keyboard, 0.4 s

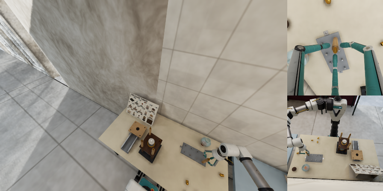R 574 1014 195, 1 100 0, -98 1 -19, 35, tips 0 -23 199, 21 11 199, -21 12 199. Base. Camera 1149, 0 71 70, 100 1 0

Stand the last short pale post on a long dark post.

> f5
